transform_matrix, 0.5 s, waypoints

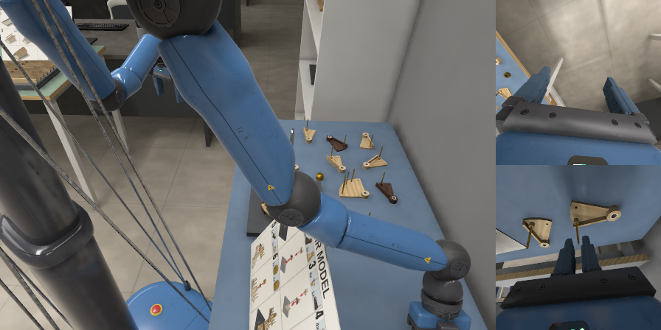R 195 -679 807, -43 -25 -87, 51 -86 0, 16. L 516 359 952, 0 0 -100, 0 100 0, 94. Base. Camera -225 -547 1544, 62 46 -64, 59 -81 -2
right matrix: 0.746 0.508 -0.430 0.195 0.440 -0.861 -0.254 -0.679 -0.499 0.000 -0.866 0.807; gripper: 0.016
left matrix: -1.000 0.000 -0.001 0.516 0.000 1.000 0.000 0.359 0.001 0.000 -1.000 0.952; gripper: 0.094
base: 0.000 0.000 0.000

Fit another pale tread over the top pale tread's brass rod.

right matrix: 0.747 0.507 -0.431 0.182 0.440 -0.862 -0.252 -0.685 -0.499 -0.001 -0.866 0.777
left matrix: -1.000 0.000 0.000 0.516 0.000 1.000 0.000 0.359 0.000 0.000 -1.000 0.952
